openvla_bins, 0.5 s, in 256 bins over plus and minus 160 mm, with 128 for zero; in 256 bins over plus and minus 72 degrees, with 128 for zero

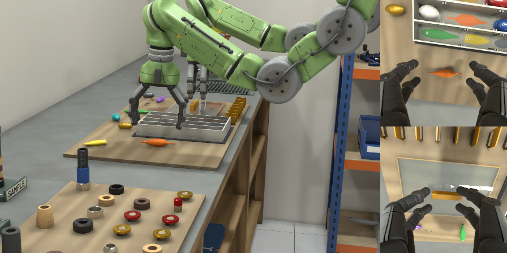R 23 -102 1867, -3 97 26, -10 26 -96, 47, tips 18 -31 146, 18 31 147, -18 31 147, -18 -31 147. L -78 -17 1539, -6 95 32, 99 9 -7, 92, tips 18 54 147, 18 -54 147, -18 -54 147, -18 54 147. Base. Camera 1262, 3 -96 -26

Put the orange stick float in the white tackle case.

128 128 128 128 128 128 95 128 128 128 128 128 128 128 128 128 128 128 128 129 130 125 129 128 125 187 128 128 128 128 128 128 128 128 128 128 128 128 128 128 128
